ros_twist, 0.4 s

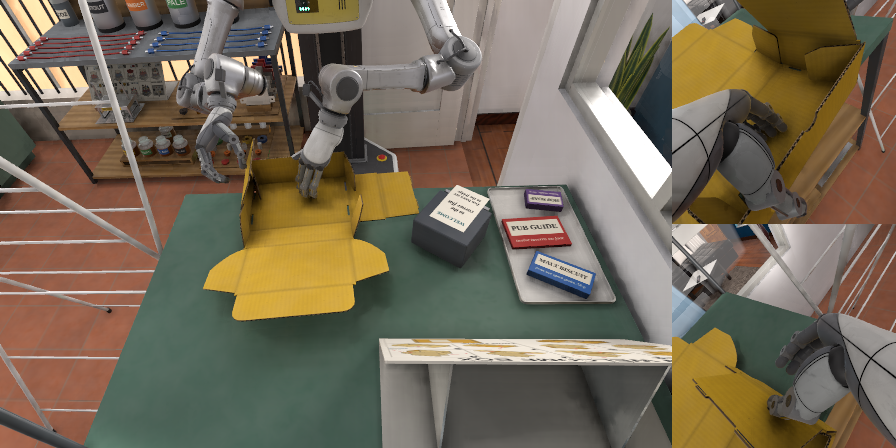R 708 -190 107, 63 55 -54, 45 -83 -33, 36, tips 15 27 134, 25 79 136, 6 79 135, -11 80 131. L 648 -15 29, -20 -10 -97, -89 43 14, 87, tips 10 0 134, 25 -102 136, 6 -105 135, -11 -102 131. Base. Camera 1401 107 690, -66 -7 -75, -3 100 -7

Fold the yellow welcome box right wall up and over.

right_twist: {linear: {x: 0.000, y: 0.048, z: -0.032}, angular: {x: -0.13, y: 0.17, z: -0.13}}
right_gripper: {position: 0.044}
right_thumb: {thumb_x: -0.003, thumb_y: -0.009, thumb_z: 0.000}
right_index: {index_x: 0.000, index_y: 0.000, index_z: 0.000}
right_middle: {middle_x: 0.000, middle_y: 0.000, middle_z: 0.000}
right_ring: {ring_x: 0.000, ring_y: 0.000, ring_z: 0.000}
left_twist: {linear: {x: 0.000, y: 0.000, z: 0.000}, angular: {x: 0.00, y: 0.00, z: 0.00}}
left_gripper: {position: 0.092}
left_thumb: {thumb_x: 0.000, thumb_y: 0.000, thumb_z: 0.000}
left_index: {index_x: 0.000, index_y: 0.000, index_z: 0.000}
left_middle: {middle_x: 0.001, middle_y: 0.005, middle_z: 0.000}
left_ring: {ring_x: 0.000, ring_y: 0.000, ring_z: 0.000}
cmd_vel: {linear: {x: 0.000, y: 0.000}, angular: {z: 0.000}}
